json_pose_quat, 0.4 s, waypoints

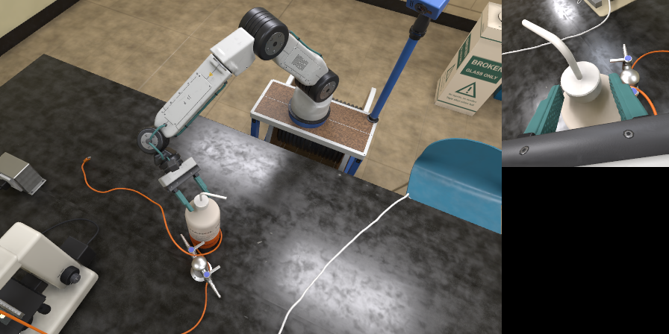R 894 -176 1013, 28 78 -56, 94 -34 0, 58. Camera 1267 132 1910, -51 -20 -83, -43 90 4
{"arm": {"position": [0.894, -0.176, 1.013], "rotation": [0.271, -0.724, -0.505, -0.384], "gripper": 0.058}}

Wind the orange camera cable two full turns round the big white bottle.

{"arm": {"position": [0.901, -0.172, 1.009], "rotation": [0.270, -0.724, -0.505, -0.384]}}
